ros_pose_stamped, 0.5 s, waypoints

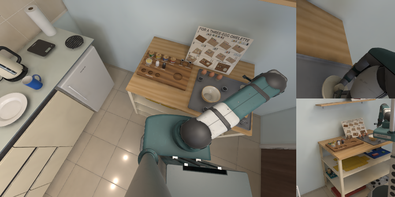R 513 -580 923, 0 0 -100, 60 -80 0, 3, tips 15 34 124, 16 59 125, 6 44 65. Base. Camera -2 177 1727, 39 4 -92, 10 -100 0
pose: {position: {x: 0.5134, y: -0.5803, z: 0.9232}, orientation: {x: 0.948, y: 0.318, z: -0.001, w: 0.002}}
gripper: {position: 0.0028}
thumb: {thumb_x: 0.0152, thumb_y: 0.0337, thumb_z: 0.1243}
index: {index_x: 0.0159, index_y: 0.0590, index_z: 0.1254}
middle: {middle_x: 0.0065, middle_y: 0.0440, middle_z: 0.0645}
base: {forward: 0.0000, left: 0.0000, turn_left: 0.000}

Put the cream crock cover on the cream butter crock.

pose: {position: {x: 0.5402, y: -0.4766, z: 0.9708}, orientation: {x: 0.927, y: 0.375, z: -0.001, w: 0.000}}
gripper: {position: 0.0000}
thumb: {thumb_x: 0.0163, thumb_y: 0.0474, thumb_z: 0.1201}
index: {index_x: 0.0180, index_y: 0.0461, index_z: 0.1214}
middle: {middle_x: 0.0064, middle_y: 0.0450, middle_z: 0.0626}
